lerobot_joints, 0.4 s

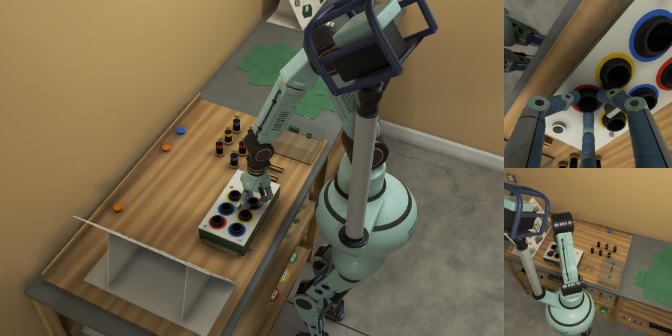R joints -35 15 138 -12 21 34, 268 187 948, 5 0 -100, 97 22 5, 30, tips 0 -22 146, 20 12 147, -20 13 147. Torso joints 314. Base. Camera -213 1238 2313, 29 -63 -72, -90 -44 2
{"j1.pos": -35.4, "j2.pos": 15.0, "j3.pos": 138.4, "j4.pos": -12.0, "j5.pos": 20.9, "j6.pos": 33.8, "grip.pos": 21, "thumb_x.pos": 0.0, "thumb_y.pos": -21.8, "thumb_z.pos": 146.0, "index_x.pos": 19.9, "index_y.pos": 11.9, "index_z.pos": 146.8, "middle_x.pos": -20.3, "middle_y.pos": 12.8, "middle_z.pos": 146.7, "t1.pos": 313.6, "forward.pos": 0.0, "left.pos": 0.0, "turn_left.pos": 0.0}

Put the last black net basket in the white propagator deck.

{"j1.pos": -35.2, "j2.pos": 15.0, "j3.pos": 138.5, "j4.pos": -12.2, "j5.pos": 20.8, "j6.pos": 33.8, "grip.pos": 25, "thumb_x.pos": 0.0, "thumb_y.pos": -25.2, "thumb_z.pos": 145.8, "index_x.pos": 23.0, "index_y.pos": 13.9, "index_z.pos": 146.8, "middle_x.pos": -23.4, "middle_y.pos": 14.8, "middle_z.pos": 146.7, "t1.pos": 313.6, "forward.pos": 0.0, "left.pos": 0.2, "turn_left.pos": 0.0}
